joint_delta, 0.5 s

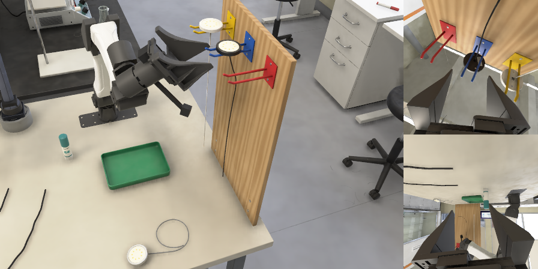R joints 48 -27 139 19 71 -28, 237 -48 118, 23 75 -62, -97 17 -16, 75. L joints -5 14 96 -83 139 -56, 473 491 465, 23 78 58, -96 28 1, 75. Camera 1142 212 932, -66 28 -69, 35 94 4

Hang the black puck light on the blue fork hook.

L571439554521538504500
